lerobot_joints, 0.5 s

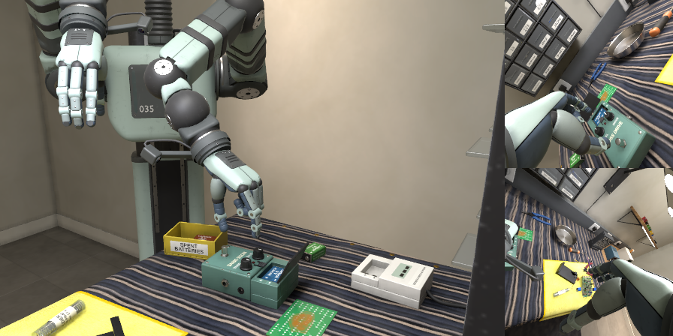R joints 152 5 37 93 38 -22 -3, 555 -69 265, 0 0 -100, 100 0 0, 81, tips 13 -10 103, 18 89 104, 3 90 105, -11 90 102. L joints 123 -7 39 84 66 -2 33, 585 128 93, 10 8 -99, -76 -64 -13, 34, tips 13 -7 104, 13 -71 105, 5 -36 62, -8 -34 55. Torso joints 655. Camera 1171 50 348, -95 16 -26, 17 99 0
{"right_j1.pos": 151.7, "right_j2.pos": 4.7, "right_j3.pos": 36.7, "right_j4.pos": 93.5, "right_j5.pos": 37.8, "right_j6.pos": -21.9, "right_j7.pos": -2.6, "right_grip.pos": 100, "right_thumb_x.pos": 12.5, "right_thumb_y.pos": -10.3, "right_thumb_z.pos": 103.3, "right_index_x.pos": 17.8, "right_index_y.pos": 89.0, "right_index_z.pos": 104.3, "right_middle_x.pos": 3.3, "right_middle_y.pos": 89.6, "right_middle_z.pos": 105.3, "right_ring_x.pos": -10.6, "right_ring_y.pos": 89.9, "right_ring_z.pos": 102.2, "left_j1.pos": 122.5, "left_j2.pos": -6.5, "left_j3.pos": 38.8, "left_j4.pos": 83.6, "left_j5.pos": 66.5, "left_j6.pos": -1.9, "left_j7.pos": 32.8, "left_grip.pos": 42, "left_thumb_x.pos": 12.8, "left_thumb_y.pos": -7.4, "left_thumb_z.pos": 104.3, "left_index_x.pos": 12.9, "left_index_y.pos": -71.1, "left_index_z.pos": 105.4, "left_middle_x.pos": 5.5, "left_middle_y.pos": -36.4, "left_middle_z.pos": 62.4, "left_ring_x.pos": -8.3, "left_ring_y.pos": -33.6, "left_ring_z.pos": 54.9, "t1.pos": 655.1}

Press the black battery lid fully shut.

{"right_j1.pos": 151.6, "right_j2.pos": 4.6, "right_j3.pos": 36.7, "right_j4.pos": 93.5, "right_j5.pos": 37.8, "right_j6.pos": -21.9, "right_j7.pos": -2.5, "right_grip.pos": 100, "right_thumb_x.pos": 12.5, "right_thumb_y.pos": -10.3, "right_thumb_z.pos": 103.3, "right_index_x.pos": 17.8, "right_index_y.pos": 89.0, "right_index_z.pos": 104.3, "right_middle_x.pos": 3.3, "right_middle_y.pos": 89.6, "right_middle_z.pos": 105.3, "right_ring_x.pos": -10.6, "right_ring_y.pos": 89.9, "right_ring_z.pos": 102.2, "left_j1.pos": 119.5, "left_j2.pos": -12.7, "left_j3.pos": 36.3, "left_j4.pos": 76.1, "left_j5.pos": 71.4, "left_j6.pos": -8.3, "left_j7.pos": 40.2, "left_grip.pos": 42, "left_thumb_x.pos": 12.6, "left_thumb_y.pos": -7.3, "left_thumb_z.pos": 105.1, "left_index_x.pos": 12.9, "left_index_y.pos": -71.1, "left_index_z.pos": 105.4, "left_middle_x.pos": 5.5, "left_middle_y.pos": -36.4, "left_middle_z.pos": 62.6, "left_ring_x.pos": -8.3, "left_ring_y.pos": -33.6, "left_ring_z.pos": 55.0, "t1.pos": 655.4}
